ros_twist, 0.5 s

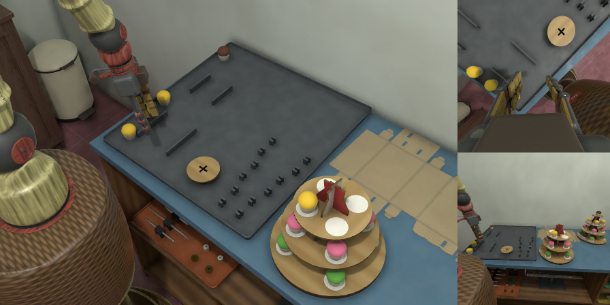R 396 47 937, 10 -12 -99, -69 -72 2, 58. Base. Camera -144 -846 1899, 45 50 -74, 68 -73 -7

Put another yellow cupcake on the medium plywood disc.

twist: {linear: {x: -0.010, y: 0.195, z: -0.067}, angular: {x: -0.04, y: -0.04, z: -0.11}}
gripper: {position: 0.058}
cmd_vel: {linear: {x: 0.000, y: 0.000}, angular: {z: 0.000}}
